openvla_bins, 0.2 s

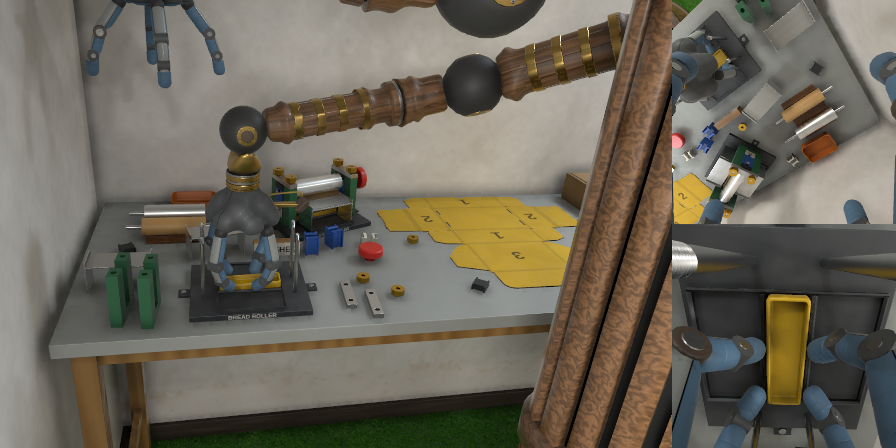R -180 96 1104, -8 91 41, -52 31 -79, 55, tips 0 -37 178, 39 4 178, 3 38 177, -37 -3 177. L -324 -287 1054, -6 91 42, -93 10 -35, 195, tips 0 110 179, 110 0 179, 0 -110 179, -110 0 179. Base. Camera 594, 6 -91 -41

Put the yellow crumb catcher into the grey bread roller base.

129 124 126 128 128 128 94 128 127 128 129 126 128 127 129 128 127 129 129 128 128 128 128 128 128 255 128 128 128 128 128 128 128 128 128 128 128 128 128 128 128
